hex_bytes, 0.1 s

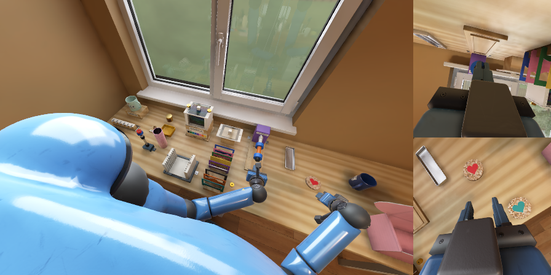R 561 701 160, 37 84 40, 69 5 -72, 45. L 284 747 342, 28 56 78, -95 3 33, 4. Base. Camera 842, 0 80 61, 100 0 0

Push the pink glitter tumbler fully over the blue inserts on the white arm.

81E78086E84D8367B22CA77388C7BE80F84D68187A7F77FF7FE
